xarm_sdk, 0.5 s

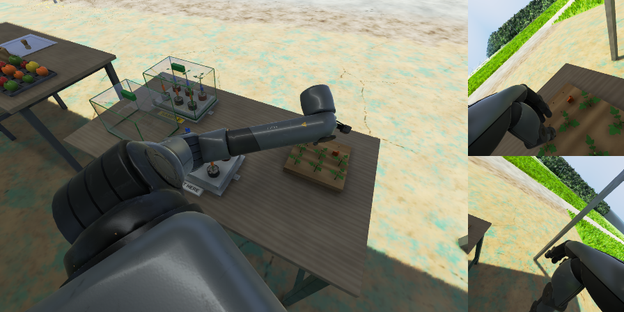R 514 -304 1319, 0 0 -100, 100 0 0, 96, tips 17 -13 122, 29 106 123, 6 107 125, -18 107 121. L 636 280 933, 0 -1 -100, -98 -20 1, 18, tips 17 -30 124, 25 -64 125, 6 -64 125, -13 -40 66. Base. Head 52 50. Camera 98 60 1446, 40 50 -77, 78 -62 0
right.set_servo_cartesian([513.6, -303.6, 1318.8, 180.0, 0.0, 90.0])
right.set_gripper_position(850)
right.move_thumb(16.8, -12.7, 121.9)
right.move_index(29.1, 106.0, 123.5)
right.move_middle(5.6, 107.0, 124.6)
right.move_ring(-18.0, 106.8, 121.1)
left.set_servo_cartesian([636.0, 279.7, 933.4, 179.6, -0.6, -78.2])
left.set_gripper_position(156)
left.move_thumb(16.9, -29.7, 123.7)
left.move_index(25.0, -64.0, 124.7)
left.move_middle(5.6, -63.7, 124.7)
left.move_ring(-13.1, -40.2, 66.4)
base.move(0.0, 0.0, 0.0)
head.move(51.5, 50.0)

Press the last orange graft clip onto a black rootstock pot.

right.set_servo_cartesian([513.6, -303.7, 1318.8, 180.0, 0.0, 90.0])
left.set_servo_cartesian([712.6, 230.5, 895.9, 179.6, -0.1, -66.6])
left.set_gripper_position(158)
left.move_thumb(17.0, -29.8, 123.8)
left.move_index(25.4, -64.5, 124.8)
left.move_middle(5.6, -63.2, 124.1)
left.move_ring(-13.3, -40.2, 66.5)
